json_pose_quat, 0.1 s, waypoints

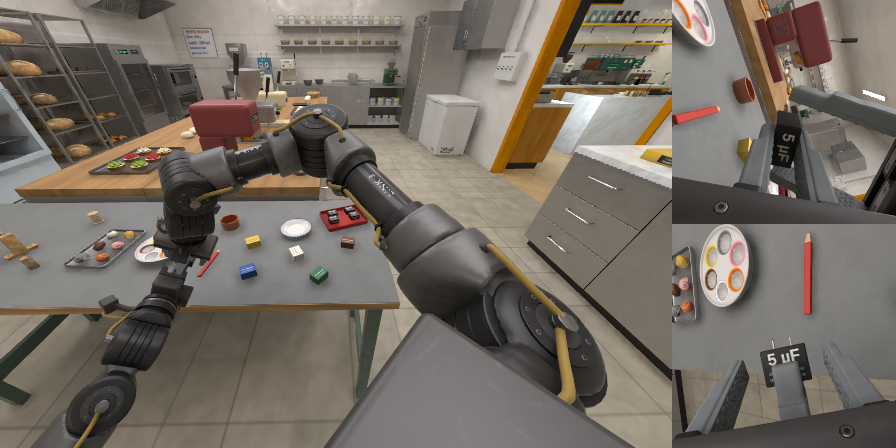R 673 -102 987, 60 12 -79, -54 -67 -51, 67. L 669 -95 978, 78 -63 0, -32 -39 87, 19. Camera 111 -63 1392, 56 -58 -59, -72 -69 0
{"right": {"position": [0.673, -0.102, 0.987], "rotation": [0.178, -0.875, 0.363, -0.267], "gripper": 0.067}, "left": {"position": [0.669, -0.095, 0.978], "rotation": [0.538, 0.695, 0.128, 0.460], "gripper": 0.019}}

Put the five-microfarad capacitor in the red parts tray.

{"right": {"position": [0.673, -0.102, 0.986], "rotation": [0.175, -0.876, 0.362, -0.265], "gripper": 0.027}, "left": {"position": [0.669, -0.095, 0.979], "rotation": [0.538, 0.695, 0.125, 0.460], "gripper": 0.000}}
